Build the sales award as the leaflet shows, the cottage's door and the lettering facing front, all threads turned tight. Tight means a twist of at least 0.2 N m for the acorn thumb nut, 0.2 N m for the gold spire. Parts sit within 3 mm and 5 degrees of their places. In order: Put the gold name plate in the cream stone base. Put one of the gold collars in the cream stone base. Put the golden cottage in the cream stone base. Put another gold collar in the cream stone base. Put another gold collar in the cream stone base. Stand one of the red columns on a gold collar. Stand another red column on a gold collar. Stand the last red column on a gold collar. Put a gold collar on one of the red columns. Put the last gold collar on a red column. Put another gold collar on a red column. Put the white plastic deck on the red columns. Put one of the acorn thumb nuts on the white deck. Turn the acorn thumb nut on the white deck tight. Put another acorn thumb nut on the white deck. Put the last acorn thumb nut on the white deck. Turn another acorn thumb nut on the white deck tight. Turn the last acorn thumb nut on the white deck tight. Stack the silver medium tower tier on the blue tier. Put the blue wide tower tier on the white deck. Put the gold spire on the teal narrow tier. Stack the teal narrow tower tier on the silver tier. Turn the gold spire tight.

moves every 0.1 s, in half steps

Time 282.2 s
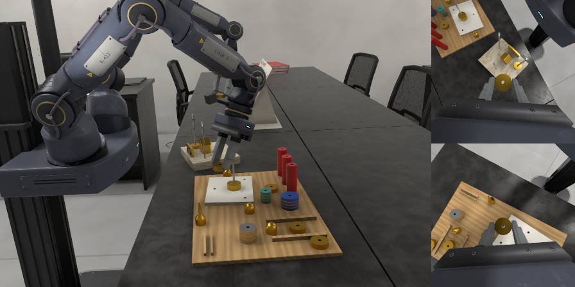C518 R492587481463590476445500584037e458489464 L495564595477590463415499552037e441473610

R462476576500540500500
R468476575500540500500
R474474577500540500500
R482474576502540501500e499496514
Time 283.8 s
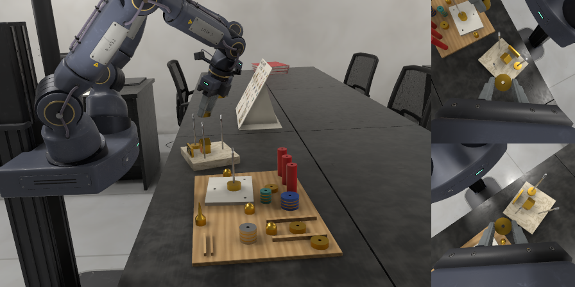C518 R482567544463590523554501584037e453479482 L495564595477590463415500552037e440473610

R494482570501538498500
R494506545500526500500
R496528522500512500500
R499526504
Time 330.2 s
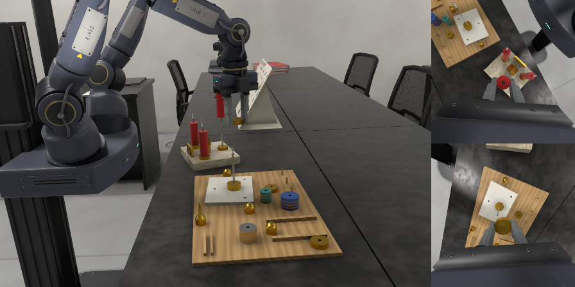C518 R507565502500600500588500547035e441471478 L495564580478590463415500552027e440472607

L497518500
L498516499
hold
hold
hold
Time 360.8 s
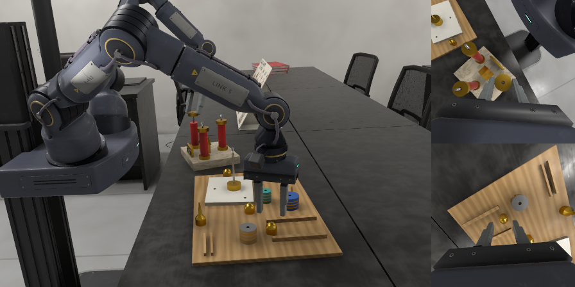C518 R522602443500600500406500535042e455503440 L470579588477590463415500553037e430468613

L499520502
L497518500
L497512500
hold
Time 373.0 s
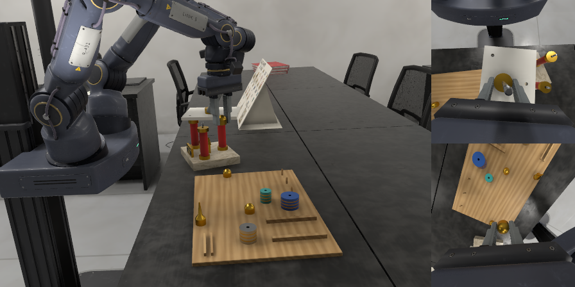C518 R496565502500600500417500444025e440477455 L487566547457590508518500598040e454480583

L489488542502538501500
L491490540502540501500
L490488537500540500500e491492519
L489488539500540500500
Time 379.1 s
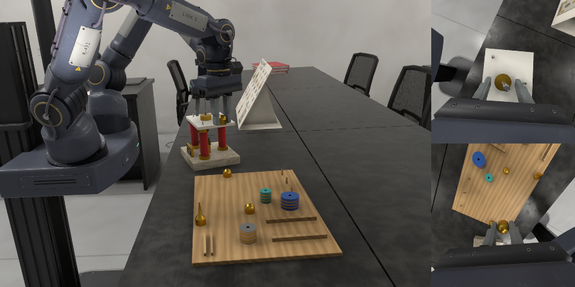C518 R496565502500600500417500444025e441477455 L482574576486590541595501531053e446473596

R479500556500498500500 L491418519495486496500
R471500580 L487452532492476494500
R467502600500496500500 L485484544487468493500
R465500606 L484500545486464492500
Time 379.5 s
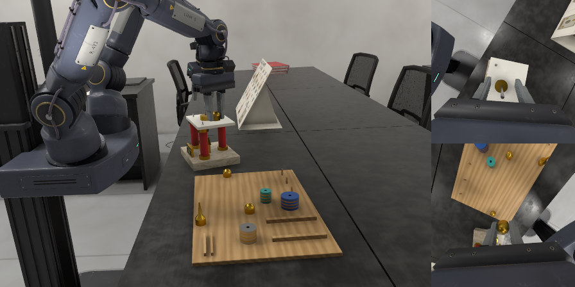C518 R491565517500600500418500442025e444477462 L480563582484593533589499545053e435468603

R464502605500496500500 L485502544484464491500
R464500605 L489502542485464489500
R465502603501496498500 L498502543487466491500
R464502605 L511502543488466489500
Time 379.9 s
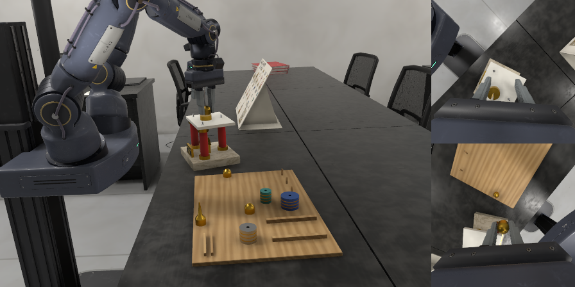C518 R484566539500600500420500440025e450478474 L478563591484597519575499566053e428466610

R466502601500496500500 L525502543489466487493
R467504597 L539502541489466487500
R473516574 L551502542492466487500
R485530538e521520532 L558502540492466487493
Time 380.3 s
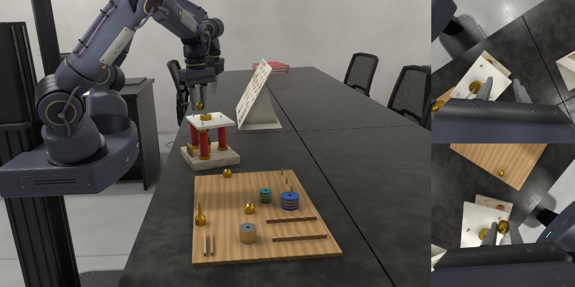C518 R478568558500600499421500439025e454481489 L486564600489599509557499582046e427467613

R493532513 L562502540492466487500
L564502541491466486500
L555502537493470485500
L539500528495478489500
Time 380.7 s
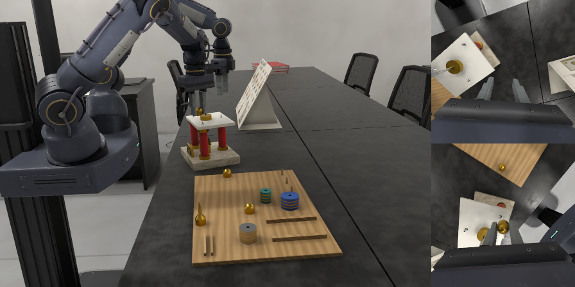C518 R477572560500600499421500439025e457483491 L499565609497600501536500593042e431469615

L525498516497486493500
hold
hold
hold
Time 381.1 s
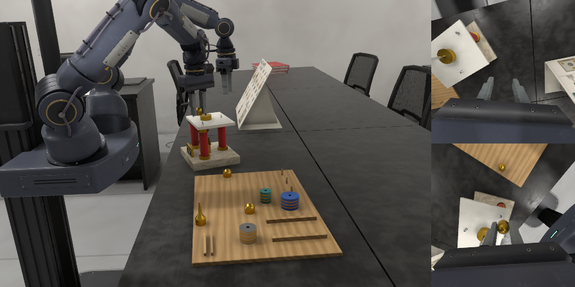C518 R477572560500600500421500439025e456483491 L502565611500600500530500595042e432470616

L498498499
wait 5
R498500496 L498498496
hold
hold
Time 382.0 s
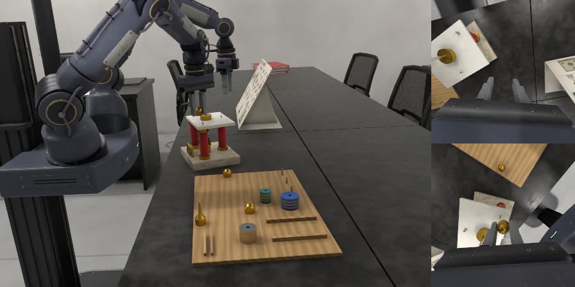C518 R477572559500600499421500439025e457483490 L502565611500600500530500595042e433470616

L497498498
hold
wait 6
R510508497
R517518497
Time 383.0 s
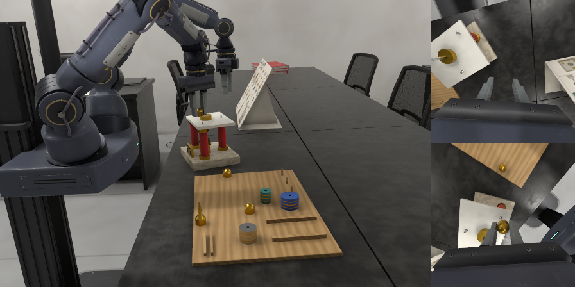C518 R478573559500600499421500439025e457483491 L502565611500600500530500595042e432470616

R515524496
R507522497
R501518498
R498516499
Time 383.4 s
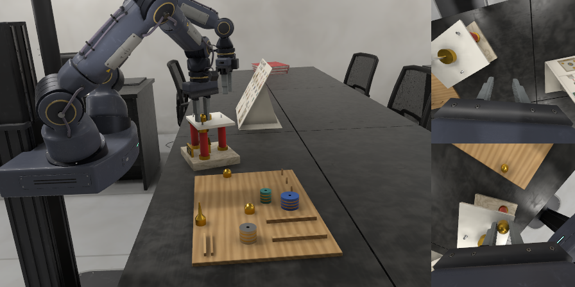C518 R480578559500600500421500439025e459485492 L502565611500600500530500595042e432470616

R498514499
R497512498
R500506500501500498504
hold
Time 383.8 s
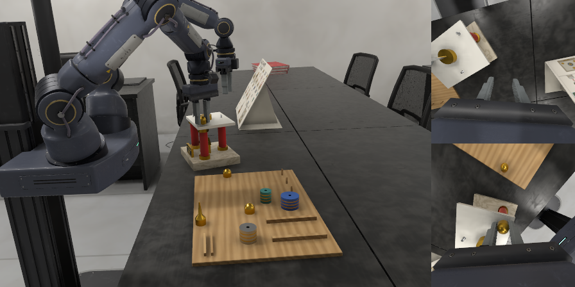C518 R480579559500600499421500439025e460486492 L502565611500600500530500595042e432470616

hold
hold
hold
hold
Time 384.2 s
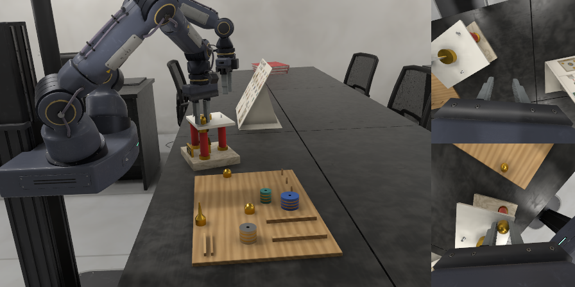C518 R480579559500600499421500439025e460486492 L502565611500600500530500595042e433470616

R498504499501544498490
R498504499501588498500
R498504499501614498500
R498504499501614498500
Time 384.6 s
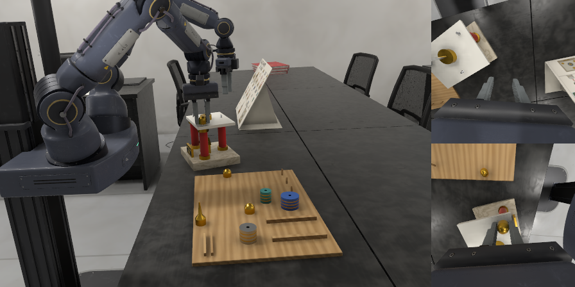C518 R480580559500600500400500493025e456483495 L502565611500600500530500595042e433470616

R498504499501616498500
R500504500501618498500
R500504500501616498500
R500504500501614498500
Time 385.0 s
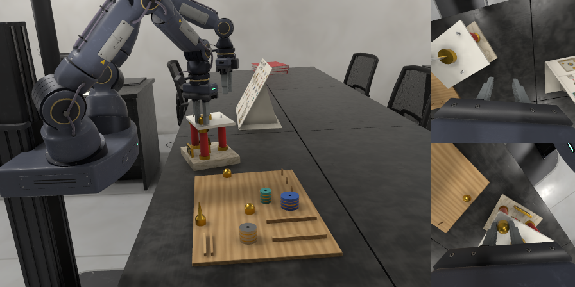C518 R480580559500600500426500568025e451479500 L502565611500600500530500595042e433470616

R500504500501616498500e478488526
R500504500501616498500
R500504500501616498500
R500504500500616497500
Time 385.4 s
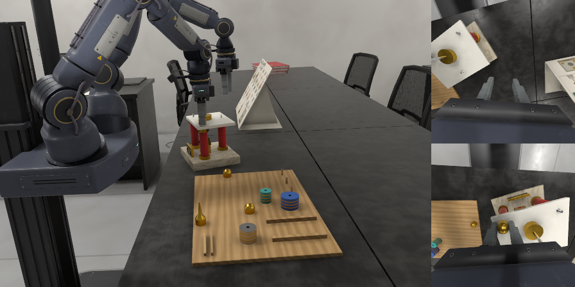C518 R480580559500600500487500599025e446476505 L502565611500600500530500595042e433470616

R500504500498618499500
R500502500501616498500
R500502500501618498500
R500502500501618498500
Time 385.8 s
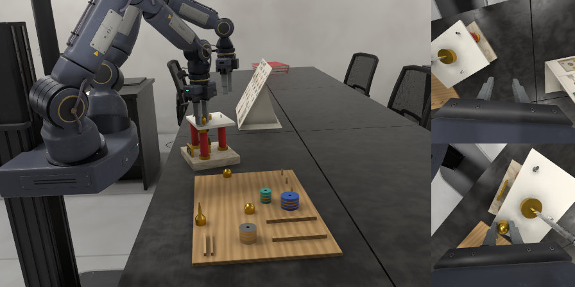C518 R480580559500600500571500571025e440474511 L502565611500600500530500595042e433470616

R500502500501616498500
R498504499501610498510
R498502499501572498508e487500518
R498502499500530500500
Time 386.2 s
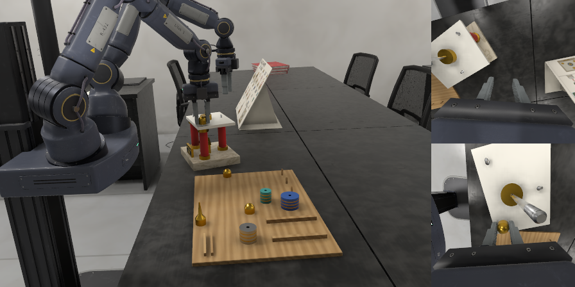C518 R480580559500600500599500516030e435473517 L502565611500600500530500595042e433470616

R498502499500508500500
R498500499
hold
hold
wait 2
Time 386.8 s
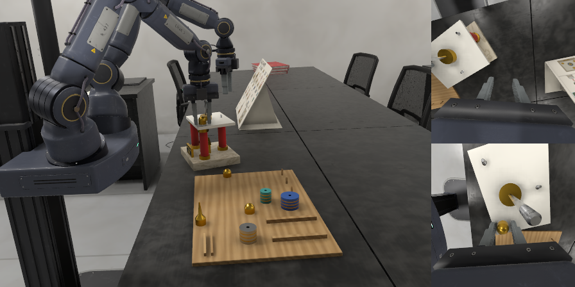C518 R480580560500600500599500515033e435473517 L502565611500600500530500595042e432470616

R497498498500454500500
R497498498500408500500
R500498497500384500500
R500498497500386500500
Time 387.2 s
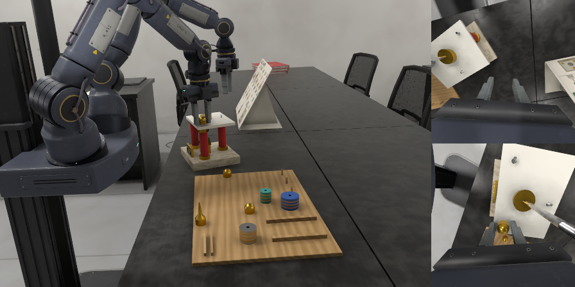C518 R480580559500600500579500561033e439473513 L502565611500600500530500595042e432470616

R498498499500384500500
R498498499500384500500
R498498499500384500500
R500498497500382500500
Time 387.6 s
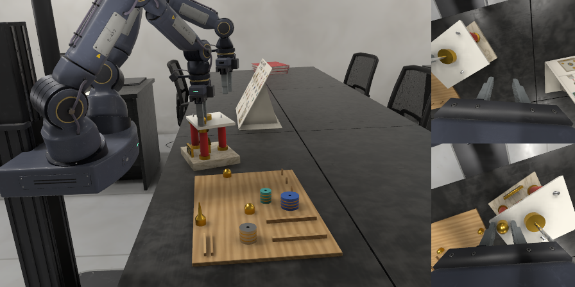C518 R480580560500600500508500600033e444475507 L502565611500600500530500595042e432470616

R497498498500384500500
R497498498500382500500
R497498498499382502500
R498498499499384502500e533524472
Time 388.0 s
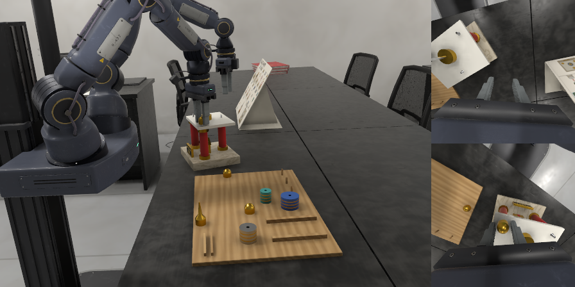C518 R480580559500600500432500573033e450478501 L502565611500600500530500595042e432470616

R498498499500384500500
R500498497500386500500
R497498498500382500500
R498500499500384500500
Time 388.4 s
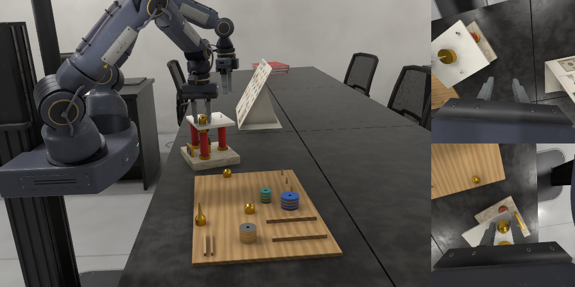C518 R480579559500600499401500510033e455482496 L502565611500600500530500595042e432470616

R498498499500384500500
R498498499500382500500
R498498499500382500500
R498498499500382500500e528530478
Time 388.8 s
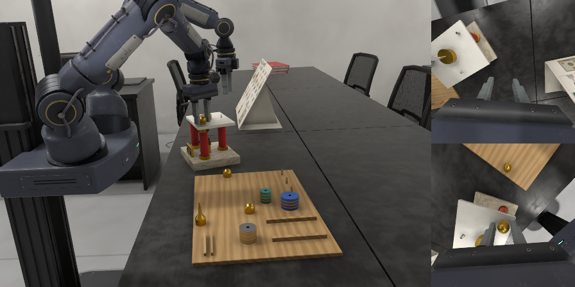C518 R480579559500600500432500427033e460487491 L502565611500600500530500595042e432470616

R498498499500382500500
R498498499500384500500
R497498498500384500500
R497498498500384500500
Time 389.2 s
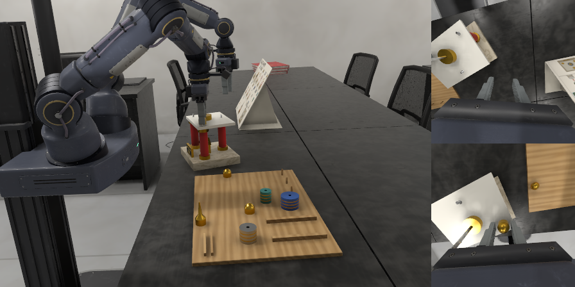C518 R480579560500600500497500400033e465493488 L502565611500600500530500595042e432470616

R498498499500382500500
R498498499500388500488e521534488
R498498499500426500500
R497500498500476500500
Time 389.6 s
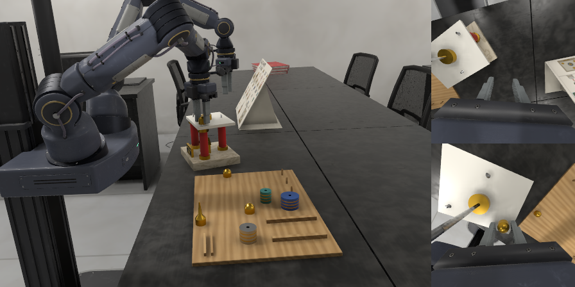C518 R480579559500600500571500430033e468498485 L502565611500600500530500595042e432470616

R498498499500540500500
R498498499500588500500
R498498499501612498500
R498498499501618498500
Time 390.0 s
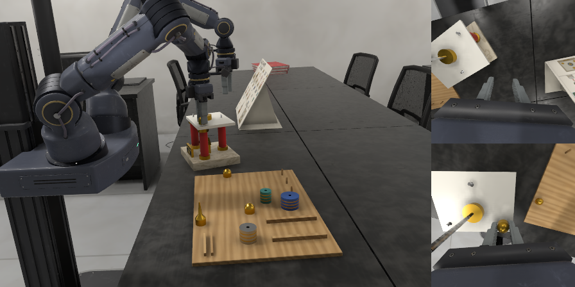C518 R480579559500600500530500405025e466494487 L502565611500600500530500595042e432470616

R498498499500618500494e482476514
R498498499500618500500
R498498499500618500500
R498498499501618498500
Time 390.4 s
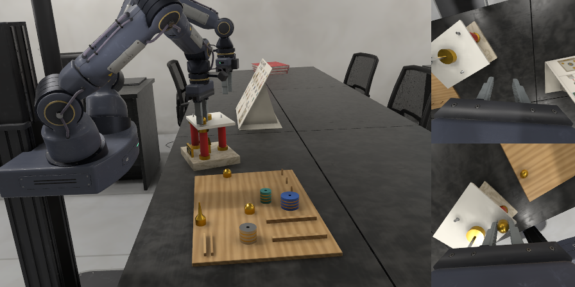C518 R480579559500600500459500409025e462489490 L502565611500600500530500595042e432470616

R498498499500618497500
R498498499500618500500
R498498499500620500500e480480520
R498498499501620498500
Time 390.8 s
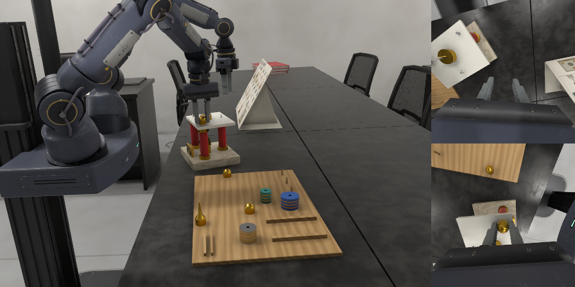C518 R480579559500600500405500470025e457483494 L502565611500600500530500595042e432470616

R498498499501618498500
R498498499501618498500
R498498499500616500500
R500498500500618500500
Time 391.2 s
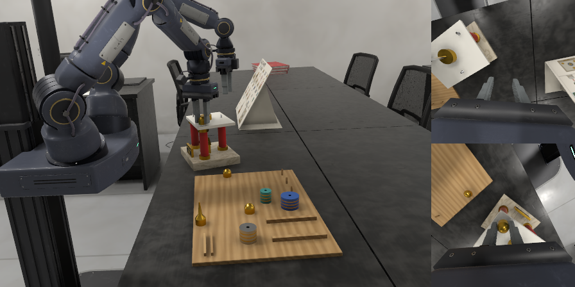C518 R480579559500600500419500559025e451479499 L502565611500600500530500595042e432470616

R500498500500618497500
R500498500501620498500
R500498500501618498500
R498498499501618498500e477490525
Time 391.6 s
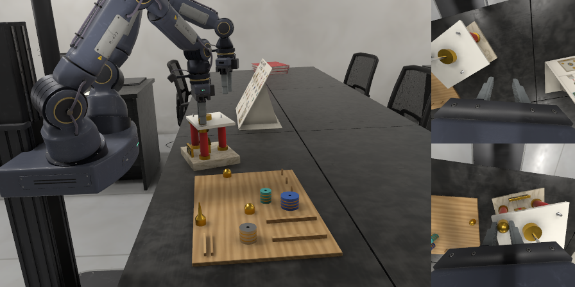C518 R480579559500600500490500599025e445475505 L502565611500600500530500595042e432470616

R498498499501618498500
R498498499500618500500
R498498499500618500500
R498498499501616498500
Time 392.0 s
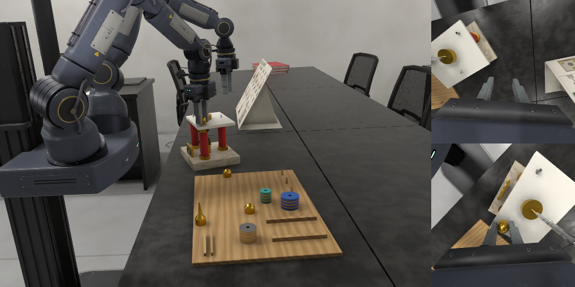C518 R480579559500600500567500574025e440473511 L502565611500600500530500595042e432470616

R498498499500618497500
R498498499501618498500
R498498499501618498500
R498498499501608498510
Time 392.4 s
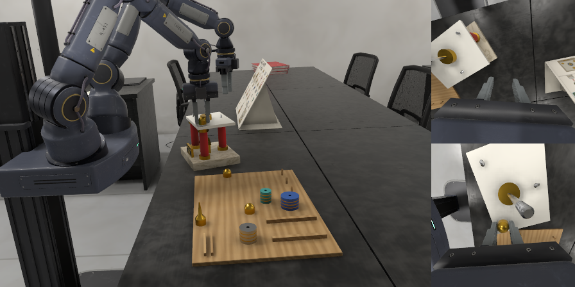C518 R480579559500600500599500511025e434472518 L502565611500600500530500595042e432470616

R498498499500574500508
R498498499500532500500
hold
R498498499
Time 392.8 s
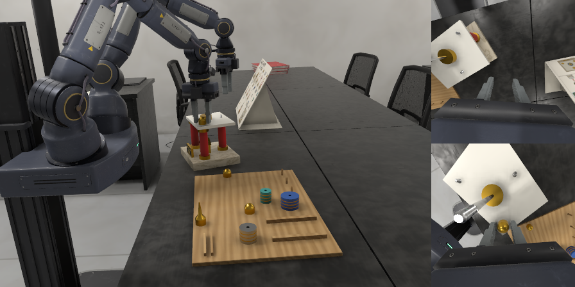C518 R480579559500600500595500467033e431473521 L502565611500600500530500595042e432470616

hold
hold
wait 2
R498498499500454500500
R498498499500408500500
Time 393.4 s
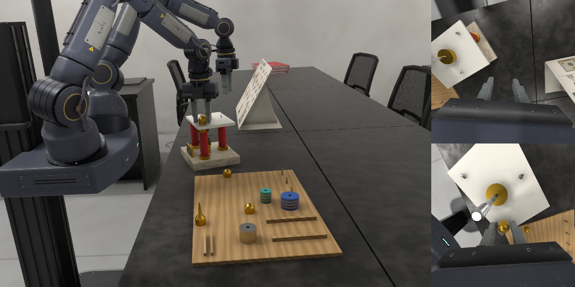C518 R480579560500600500599500487033e432473520 L502565611500600500530500595042e432470616

R500498497500384500500e534502460
R498500496500382500500
R498498496500382500500
R498498499500382500500
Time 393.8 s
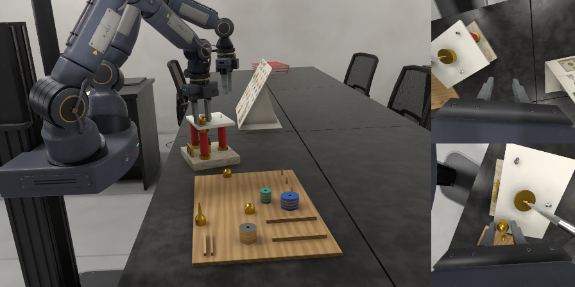C518 R480579559500600500576500565033e438473513 L502565611500600500530500595042e432470616

R498498499500382500500
R498500499500382500500
R497500498500382500500
R497500498500382500500
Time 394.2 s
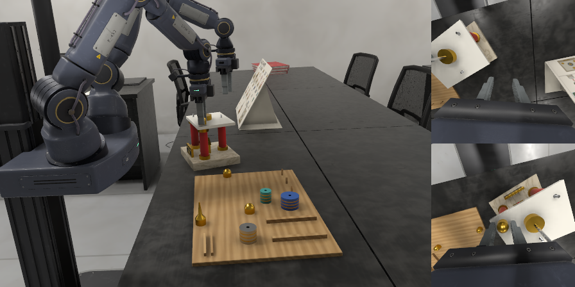C518 R480579559501600500503500600033e444475506 L502565611500600500530500595042e432470616

R498498499499384502500
R498498499499382502500
R498500499500384500500e534520470
R497500498500384500500
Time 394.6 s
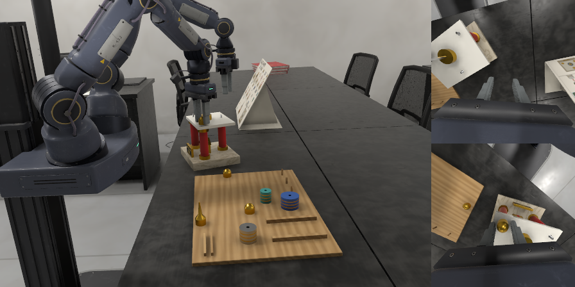C518 R480579560500600500429500570033e450478501 L502565611500600500530500595042e432470616

R498498496500384500500
R498498499500382500500
R498500499500382500500
R498500499500380500500
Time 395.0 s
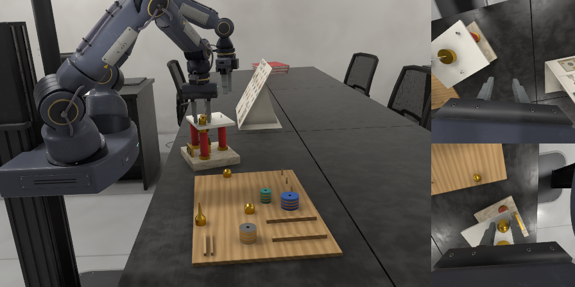C518 R480579560500600500400500495033e455482496 L502565611500600500530500595042e432470616

R498498499500380500500
R498498499500382500500
R497500498500384500500
R498500499500384500500e527532480
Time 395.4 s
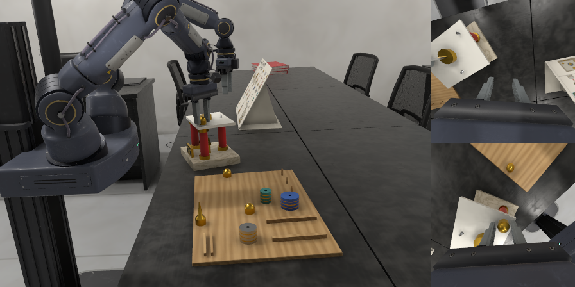C518 R480579559500600500437500422033e460487491 L502565611500600500530500595042e432470616

R498498499498382499500
R498498499500382500500
R497498498500384500500
R498500496500384500500
